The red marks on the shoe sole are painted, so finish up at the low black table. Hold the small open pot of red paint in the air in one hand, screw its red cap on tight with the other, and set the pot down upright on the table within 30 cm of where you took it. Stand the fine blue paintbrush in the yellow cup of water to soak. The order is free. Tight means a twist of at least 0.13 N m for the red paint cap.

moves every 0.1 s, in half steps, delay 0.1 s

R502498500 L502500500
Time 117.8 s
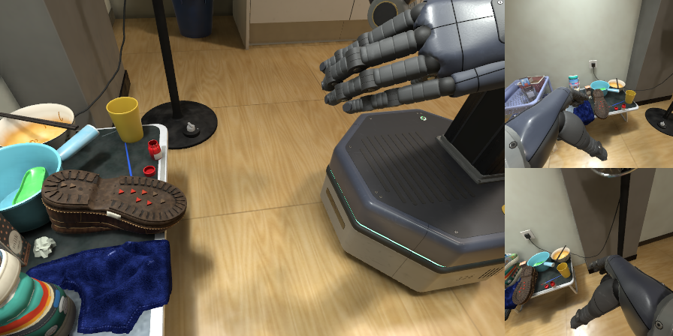C546 R504545459474569433407500536096t515488623i521606624m504606625r487607622l472604602e588561449 L534537321468579552594520527096t515512623i521394624m504394625r487393622l472396602e613561332

R502502500 L502502500
R500510500e500510500 L502510500e500510500
R500520500e498522500 L500520500e498522498
R502530500e498534502 L500530500e498534498
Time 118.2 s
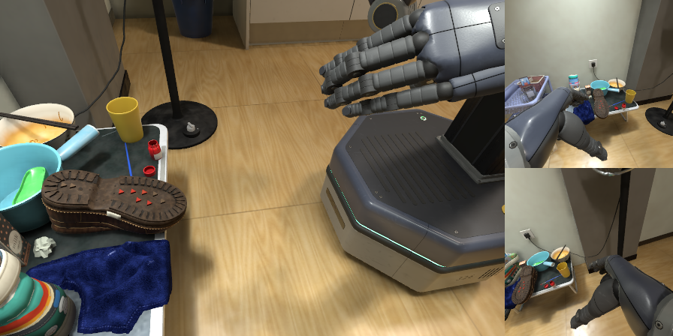C546 R504547459474569433407500536096t515488623i521606624m504606625r487607622l472604602e588563449 L535539321468579552594520527096t515512623i521394624m504394625r487393622l472396602e613564333

R502538500e500540500 L502538500e500540500
R502546500e504542498 L502548500e504542506
R500548500e506542496 L502550500e507542508
R500546500e504542496 L502546500e504542506
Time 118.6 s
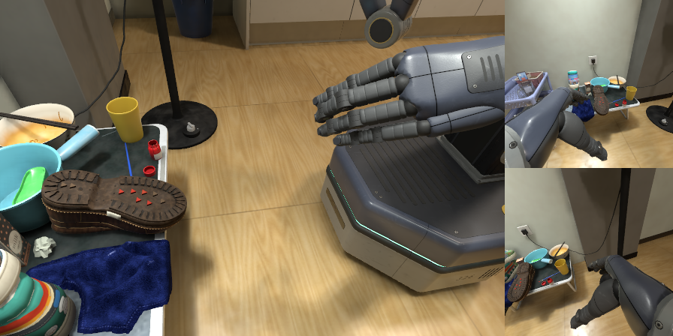C546 R504557459474569433407500536096t515488623i521606624m504606625r487607622l472604602e589572448 L535549321468579553594520527096t515512623i521394624m504394625r487393622l472396602e614572334

R502544500e502542498 L500542500e502542502
R502542500e500542500 L500540500e500542500
R502538500e498542502 L502538500e498542498
R500538500e498542502 L502538500e498542498
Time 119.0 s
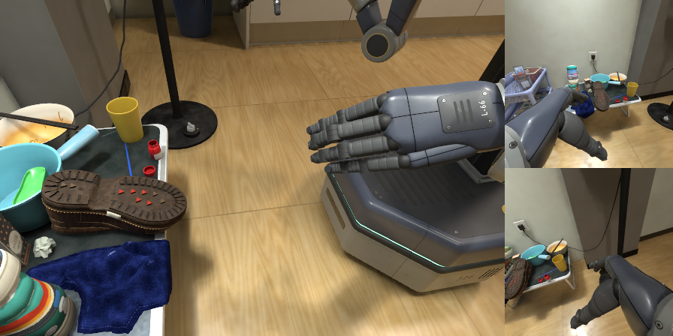C546 R504567459474569433407500536096t515488623i521606624m504606625r487607622l472604602e589581448 L535558321468579552594520527096t515512623i521394624m504394625r487393622l472396602e614582334

R500540500e500542500 L500540500e500542500
R502538500e500540500 L500540500e500540498
R502540500e500540500 L502540500e500540500
R502538500e498540500 L502538500e498540498
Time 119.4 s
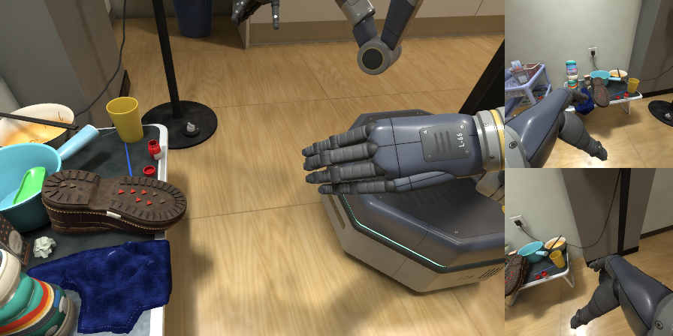C546 R504576459474569433407500536096t515488623i521606624m504606625r487607622l472604602e589590448 L535567321468579552594520528096t515512623i521394624m504394625r487393622l472396602e614590334

R500538500e498542500 L502538500e500542498
R500538500e500542502 L502540498e500542498
R502542500e502542500 L500542500e500542502
R502540500e500542500 L500540502e500542500
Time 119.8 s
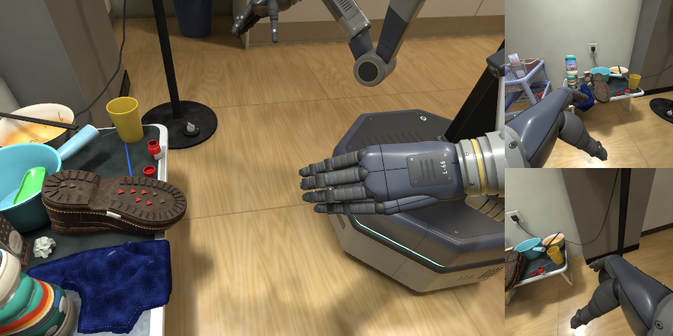C546 R504585459474569433407500536096t515488623i521606624m504606625r487607622l472604602e589599448 L535576321468579552594520527096t515512623i521394624m504394625r487393622l472396602e614600334

R500540500e500542500 L500540500e500542500
R500540500e500542500 L502540498e500542500
R502540500e500542500 L502540500e500542500
R502536500e498542500 L502538500e498542498
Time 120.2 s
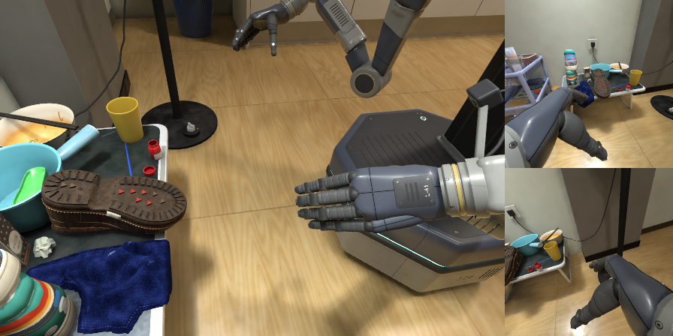C546 R504594459474569433407500536096t515488623i521606624m504606625r487607622l472604602e589608448 L535585321468579552594520527096t515512623i521394624m504394625r487393622l472396602e614609334

R500530500e494540504 L500530500e493540490
R500520500e494530506 L500520500e491532491
Re496516502 Le496516494
R500500500
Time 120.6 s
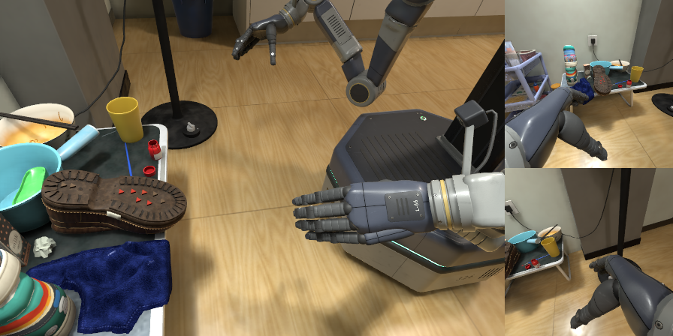C546 R504598459474569433407500536096t515488623i521606624m504606625r487607622l472604602e588614449 L535590321468579552594520527096t515512623i521394624m504394625r487393622l472396602e613615332

hold
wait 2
R502500500
Rm500497500
Ri498500500m500480498r500487501l500497502
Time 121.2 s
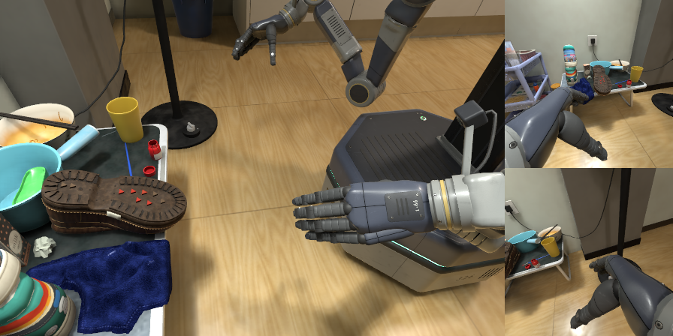C546 R504598459474569433407500536096t515488623i521606624m504606625r487607622l472604602e588614449 L535590321468579552594520527096t515512623i521394624m504394625r487393622l472396602e613615332

Ri496500500m501453483r500460494l502476507
Ri495500500m502444459r502439468l506444494
Rm502461454r503450451l507439465
Ri498500500m501485468r502476453l504463454
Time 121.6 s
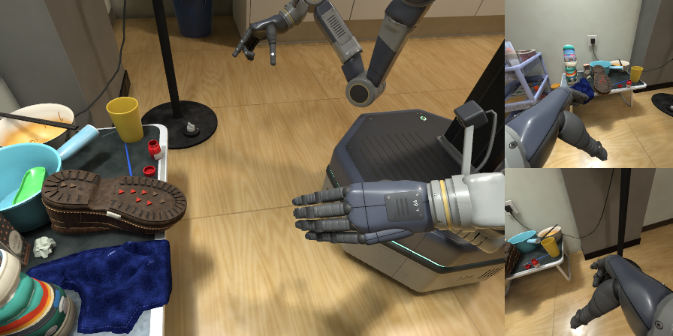C546 R504598459474569433407500536072t515488623i516605624m506546588r489544592l477548596e588614449 L535590321468579552594520527096t515512623i521394624m504394625r487393622l472396602e613615332

Rr501496474l501491465
Rm500500496r500500491l500500488
Rl501500498
Rl501500498 Lm500503500
Rl501500498 Li498500500m500520498r500513502l500503502
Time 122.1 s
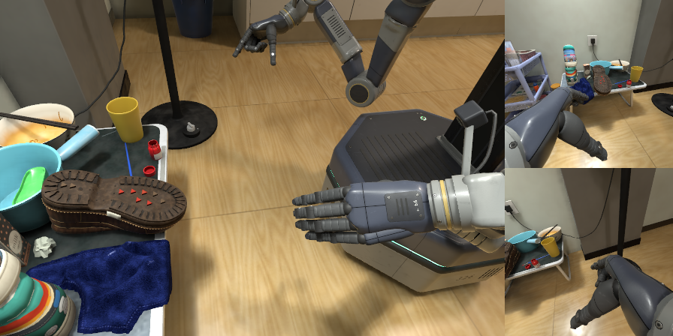C546 R504598459474569433407500536072t515488623i515605624m506544574r490540567l479538562e588614449 L535590321468579552594520527096t515512623i521394624m504394625r487393622l472396602e613615332

Li496500500m500547483r501546492l502524507
Rl500501499 Li495500500m502555459r502561468l506556494
Rl500501499 Lm502539454r502549450l507561465
Li498500500m502515468r502521458l504537454
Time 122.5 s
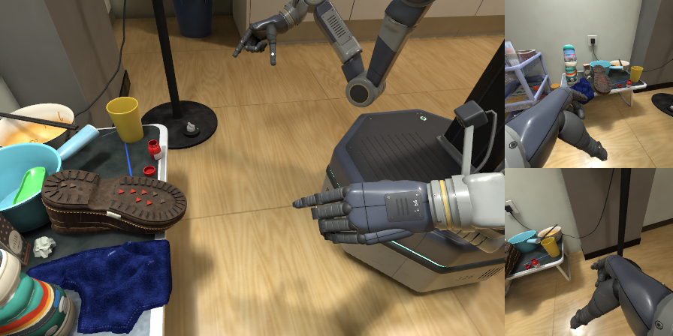C546 R504598459474569433407500536072t515488623i515605624m506544574r490540567l479539560e588614449 L535590321468579552594520527073t515512623i516395624m506453588r489456591l477452596e613615332

Ll501509465
Lm500500496l500500488
Rt500502500i500499500 Lr500500495l501499495
R493500488504496502500t500510501i500491501
